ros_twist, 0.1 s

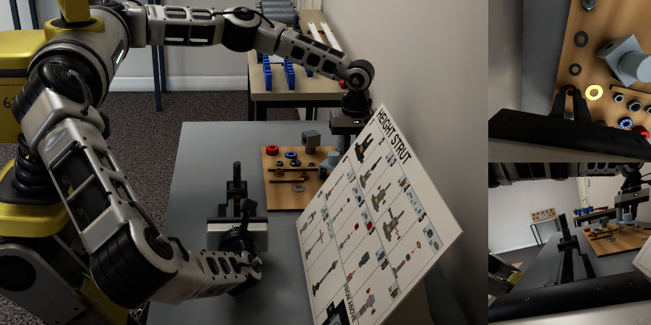R 322 -53 58, 1 100 0, 100 -1 0, 12. L 600 207 25, -1 0 -100, -100 0 1, 15. Base. Camera 308 -1038 669, 3 89 -46, 100 -3 0

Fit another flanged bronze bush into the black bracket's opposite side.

right_twist: {linear: {x: -0.001, y: -0.016, z: 0.000}, angular: {x: 0.00, y: 0.00, z: 0.00}}
right_gripper: {position: 0.012}
left_twist: {linear: {x: 0.000, y: -0.001, z: 0.032}, angular: {x: 0.00, y: 0.00, z: 0.00}}
left_gripper: {position: 0.000}
cmd_vel: {linear: {x: 0.000, y: 0.000}, angular: {z: 0.00}}
